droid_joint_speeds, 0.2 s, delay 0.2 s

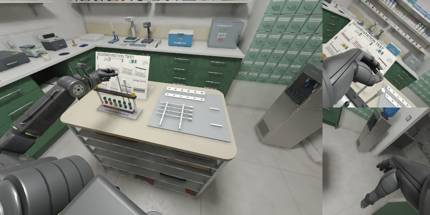R joints 4 124 5 133 83 -64 82, 415 -340 1111, 0 0 -100, 88 -48 0, 81, tips 13 -10 103, 18 89 104, 3 90 105, -11 90 102, -24 88 86. L joints 139 120 -122 112 67 -30 91, 472 527 1130, 84 -51 -19, -51 -86 4, 7, tips 13 -28 104, 20 -48 105, 5 -49 105, -8 -35 49, -17 -32 46. Torso joints 717. Base. Head 31 42. Camera 123 44 1395, 63 39 -67, 52 -85 0

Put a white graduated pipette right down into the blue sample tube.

[0.00, 0.00, 0.00, 0.00, 0.00, 0.00, 0.00, 0.00, 0.000, 0.000, 0.000, 0.000, 0.000, 0.000, 0.000, 0.000, 0.000, 0.000, 0.000, 0.000, 0.000, 0.000, 0.000, 0.01, 0.03, -0.11, -0.03, -0.03, 0.10, -0.04, 1.00, 0.000, 0.000, 0.000, 0.000, 0.000, 0.000, 0.000, 0.000, 0.000, 0.000, 0.000, 0.000, 0.000, 0.000, 0.000, 0.001, 0.000, 0.000, 0.00, 0.00, 0.00]
